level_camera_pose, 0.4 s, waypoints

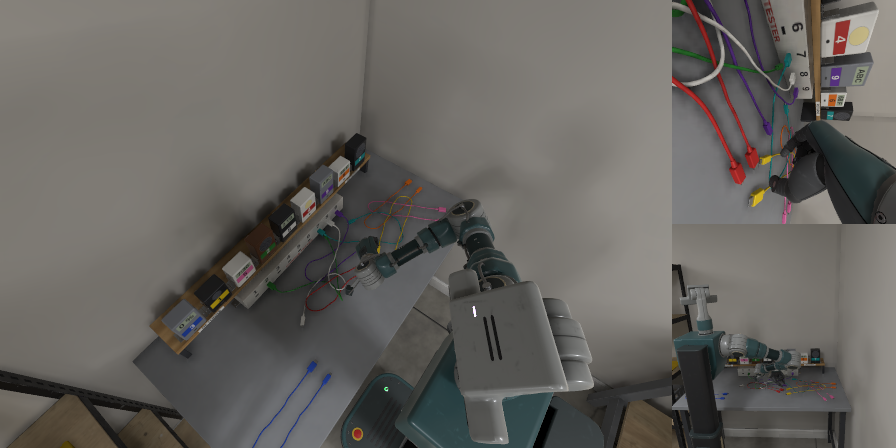R 143 1064 581, 57 72 40, -56 -1 83, 18, tips 16 24 125, 15 70 126, 7 43 74, -10 40 66, -21 39 60. Base. Camera 1119, 0 83 55, 100 0 0
R536766395557572540444499583018t500500500i500500500m500500500r500500500l500500500 B500500500

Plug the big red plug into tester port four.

R532768393560572535450499587008t499506500i500493500
